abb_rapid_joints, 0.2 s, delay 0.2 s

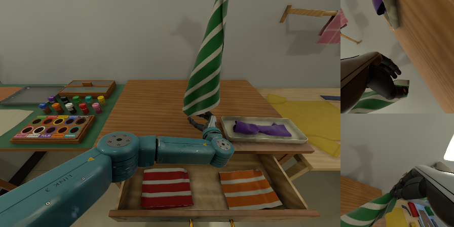R joints 143 0 -88 44 61 -102 57, 613 -124 1362, 29 -24 -92, 81 -45 37, 0, tips 13 49 124, 21 48 125, 2 50 127. L joints 76 -17 -98 67 -13 -87 18, 591 -108 915, 76 62 -22, -64 77 -3, 35, tips 15 -22 124, 21 -72 125, 4 -72 126. Torso joints 246. Base. Head 0 42. Camera 177 0 1306, 74 0 -67, 0 -100 0
T_ROB_R: MoveAbsJ [143.2,0.5,-88.1,44.2,60.5,-102.1,57.0], vmax, fine, tool0;
T_ROB_R: g_MoveTo 0.0;
T_ROB_R: Set_thumb [12.7,49.1,123.5];
T_ROB_R: Set_index [21.3,48.1,124.9];
T_ROB_R: Set_middle [1.8,50.1,127.0];
T_ROB_L: MoveAbsJ [75.8,-16.9,-97.7,66.8,-13.3,-87.3,18.0], vmax, fine, tool0;
T_ROB_L: g_MoveTo 35.2;
T_ROB_L: Set_thumb [15.5,-21.8,124.2];
T_ROB_L: Set_index [20.9,-71.9,124.9];
T_ROB_L: Set_middle [3.8,-72.1,125.7];
Set_torso [245.7];
Set_base [0.0,0.0,0.0];
Set_head [0.1,42.1];

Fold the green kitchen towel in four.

T_ROB_R: MoveAbsJ [143.0,0.6,-88.1,44.4,60.5,-102.1,57.1], vmax, fine, tool0;
T_ROB_R: Set_thumb [18.7,76.8,109.8];
T_ROB_R: Set_index [18.8,28.8,114.8];
T_ROB_R: Set_middle [5.1,36.8,119.3];
T_ROB_L: MoveAbsJ [74.2,-15.0,-95.0,67.5,-16.0,-85.5,16.1], vmax, fine, tool0;
T_ROB_L: g_MoveTo 35.6;
T_ROB_L: Set_thumb [15.6,-21.7,124.2];
T_ROB_L: Set_middle [3.7,-72.0,125.7];
Set_torso [246.6];
